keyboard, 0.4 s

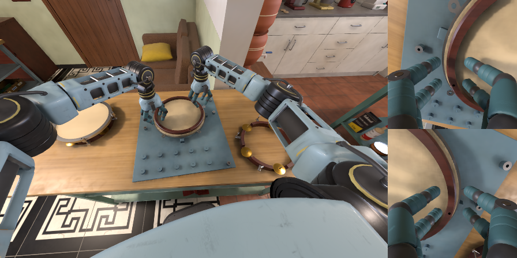R 31 464 503, 0 100 0, 88 0 47, 32, tips 19 -24 131, 19 24 131, -19 24 131, -19 -24 131. L -177 463 394, 0 100 0, 88 0 47, 32, tips 19 24 131, 19 -24 131, -19 -24 131, -19 24 131. Base. Head -18 54. Camera 549, 0 82 58, 100 0 0

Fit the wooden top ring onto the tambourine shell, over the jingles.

R> a1 f15 w1 x1 L> a1 f16 x1
